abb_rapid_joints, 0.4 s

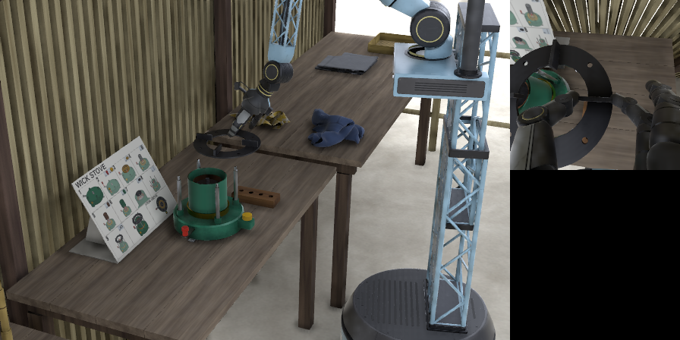R joints 4 52 15 121 33 -31 70, 727 68 273, 55 -6 -83, -19 -98 -6, 54, tips 0 -40 176, 30 96 176, 0 37 177, -30 97 176. Torso joints 812. Base. Camera 246 2767 1420, 14 -89 -43, -99 -15 0
MoveAbsJ [4.1,52.3,15.3,121.2,32.7,-31.3,70.0], vmax, fine, tool0;
g_MoveTo 53.6;
Set_thumb [0.0,-39.6,175.8];
Set_index [30.3,95.5,175.8];
Set_middle [0.0,37.3,177.5];
Set_ring [-30.3,97.3,175.7];
Set_torso [812.1];
Set_base [0.0,0.0,0.0];

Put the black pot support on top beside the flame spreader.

MoveAbsJ [-6.4,53.0,16.4,119.7,45.7,-34.3,70.2], vmax, fine, tool0;
g_MoveTo 38.4;
Set_thumb [0.0,-14.9,169.3];
Set_index [30.3,95.2,175.9];
Set_middle [0.0,0.5,165.4];
Set_ring [-30.3,97.6,175.5];
